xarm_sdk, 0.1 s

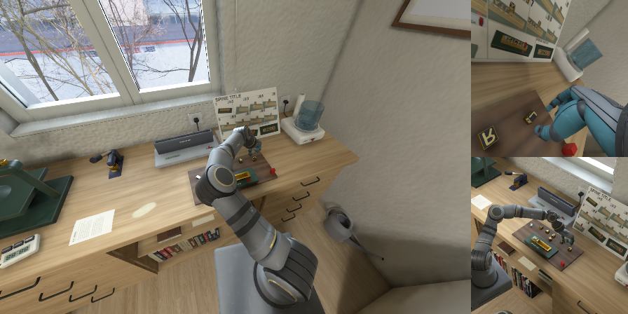R 585 -77 83, -1 0 -100, 46 -89 -1, 19, tips 13 17 104, 13 61 106, 5 36 62. Camera 19 143 683, 68 -14 -72, -20 -98 0
arm.set_servo_cartesian([585.1, -76.8, 83.1, -179.6, 0.3, 27.5])
arm.set_gripper_position(202)
arm.move_thumb(12.6, 17.2, 104.2)
arm.move_index(12.8, 61.5, 105.6)
arm.move_middle(5.4, 36.5, 61.9)

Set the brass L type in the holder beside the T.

arm.set_servo_cartesian([592.1, -87.7, 63.7, -179.6, 0.1, 22.2])
arm.set_gripper_position(200)
arm.move_thumb(12.6, 16.6, 104.2)
arm.move_index(12.8, 61.3, 105.5)
arm.move_middle(5.3, 36.8, 61.9)
